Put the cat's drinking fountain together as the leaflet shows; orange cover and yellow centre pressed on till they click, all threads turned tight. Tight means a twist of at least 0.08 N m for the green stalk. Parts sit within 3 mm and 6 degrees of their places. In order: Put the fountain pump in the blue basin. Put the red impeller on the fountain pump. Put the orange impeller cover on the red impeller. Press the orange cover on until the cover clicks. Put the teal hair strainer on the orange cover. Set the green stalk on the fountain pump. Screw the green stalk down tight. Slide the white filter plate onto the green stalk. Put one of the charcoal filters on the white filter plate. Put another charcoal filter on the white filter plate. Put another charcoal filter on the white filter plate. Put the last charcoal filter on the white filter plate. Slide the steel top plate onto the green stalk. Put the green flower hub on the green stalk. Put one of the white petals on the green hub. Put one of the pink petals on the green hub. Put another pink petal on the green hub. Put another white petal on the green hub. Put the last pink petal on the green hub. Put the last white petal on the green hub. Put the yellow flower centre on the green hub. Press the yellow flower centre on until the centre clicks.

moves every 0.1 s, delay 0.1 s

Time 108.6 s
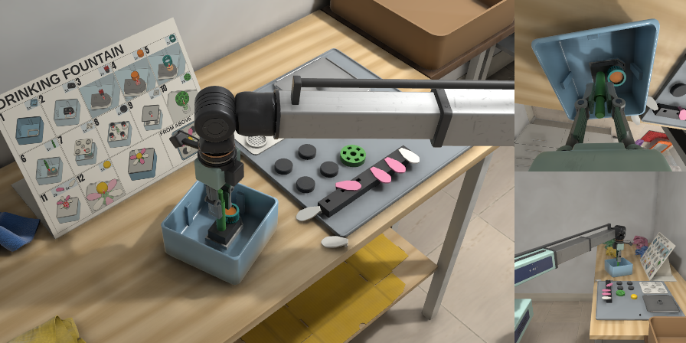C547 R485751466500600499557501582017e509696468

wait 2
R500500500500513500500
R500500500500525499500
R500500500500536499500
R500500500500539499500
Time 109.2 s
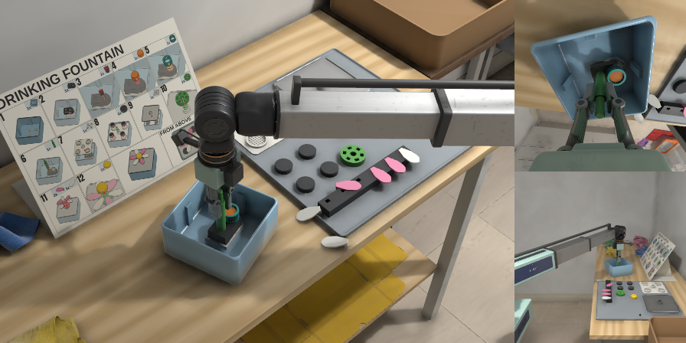C547 R485751466500600499564501577016e509696468

R500500500500536499500
R500500500500530499500
R500500500500525499500
R500500500500522500500
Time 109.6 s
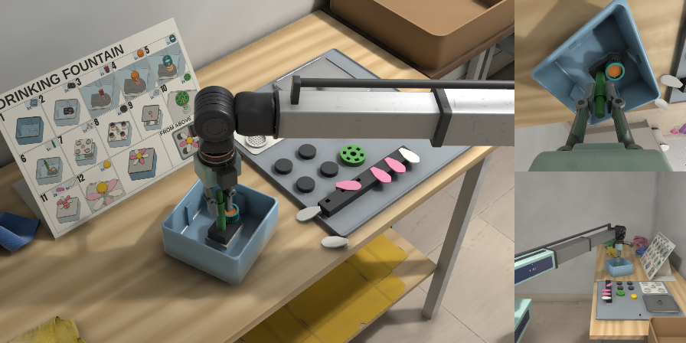C547 R484751466500600499590500544016e509696468

R500500500500521500500
R500500500500520500500
R500500500500520499500
R500500500500520499500
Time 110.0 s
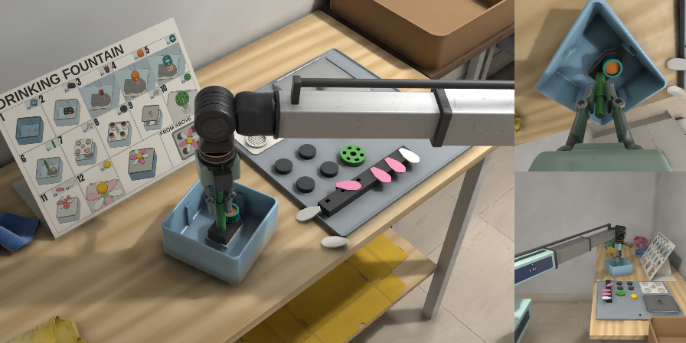C547 R484751466500600499597500526016e509696468

R500500500500521499500
R500500500500520500500
R501500500500517500500
R501500500500513500500
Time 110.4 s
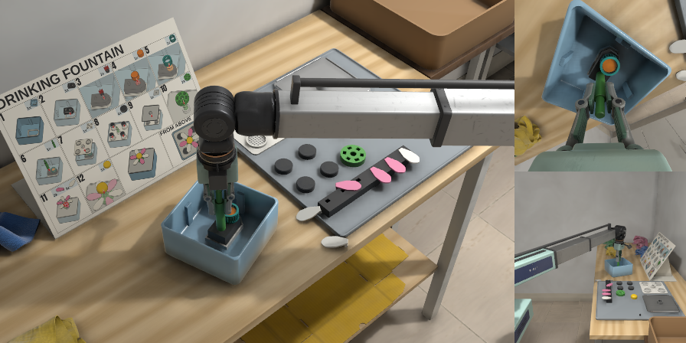C547 R484751466500600499600500502016e509696468

R500500500500499500500
hold
hold
hold
